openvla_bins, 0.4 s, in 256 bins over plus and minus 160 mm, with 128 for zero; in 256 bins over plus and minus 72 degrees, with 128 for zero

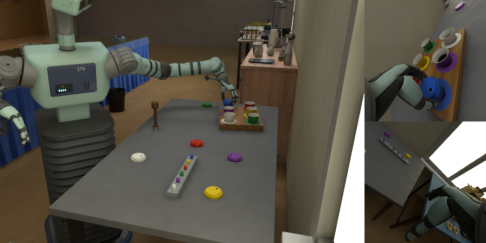R -477 43 913, 0 94 35, 88 16 -44, 81, tips 13 -10 103, 18 89 104, 3 90 105. L 245 -108 1716, 1 94 35, -75 -23 63, 51, tips 10 -9 104, 20 -72 105, 5 -72 105. Base. Camera 575, 0 -94 -35

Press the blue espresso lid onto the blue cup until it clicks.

129 128 128 128 128 128 255 128 128 128 128 128 128 128 128 128 129 123 127 128 128 128 175 125 148 131 129 117 129 128 116 130 128 128 128
